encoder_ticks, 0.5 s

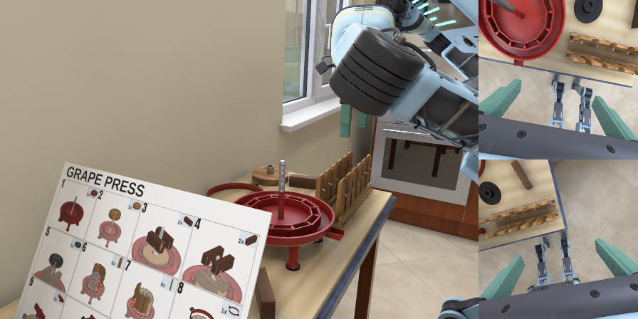R joints 159 32 -89 99 -53 105 -107, 412 -131 1175, 0 0 -100, 0 -100 0, 110. L joints 153 49 -91 120 121 -99 74, 383 201 1084, 0 0 -100, 0 -100 0, 110. Torso joints 366. Base. Camera 136 995 1264, 56 -77 -31, -81 -59 -1
3857,2410,1039,3175,1447,3244,828,110,3786,2605,1014,3418,3424,919,2890,110,366,0,0,2048

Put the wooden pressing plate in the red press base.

3857,2408,1039,3174,1447,3244,828,110,3786,2606,1014,3418,3423,919,2888,110,366,6,-15,2061
